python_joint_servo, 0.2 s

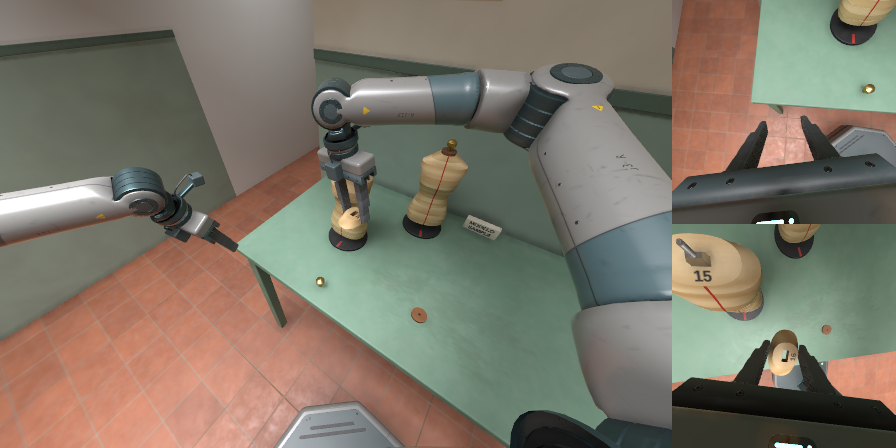R joints 103 22 -96 101 -78 99 131, 562 -95 272, -5 -21 -98, -79 -59 17, 52. L joints 90 60 -98 122 -106 67 37, 582 273 167, 31 -17 -94, -48 -88 0, 62. Torso joints 699. Base. Camera 137 -6 666, 70 -6 -71, -9 -100 0
right.servo_j([1.796, 0.375, -1.680, 1.762, -1.364, 1.720, 2.282])
right.gripper.move(0.052)
left.servo_j([1.575, 1.050, -1.702, 2.129, -1.856, 1.164, 0.642])
left.gripper.move(0.062)
torso.move(0.699)
base.move(0.000, 0.000, 0.000)

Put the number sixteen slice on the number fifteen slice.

right.servo_j([1.860, 0.357, -1.693, 1.587, -1.258, 1.755, 2.496])
right.gripper.move(0.050)
left.servo_j([1.576, 1.051, -1.701, 2.130, -1.855, 1.165, 0.641])
